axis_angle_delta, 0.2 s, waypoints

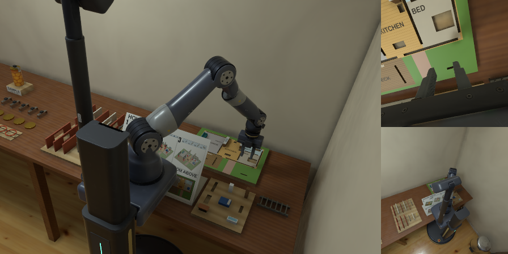R 476 -319 95, 0 0 -100, 2 -100 0, 35. Base. Camera -732 -497 1062, 76 30 -57, 42 -90 8

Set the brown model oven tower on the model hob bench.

position: -4.8 -1.9 -0.1; rotation: -0.20 0.96 -0.17 0.3
base: 0.0 0.0 0.0
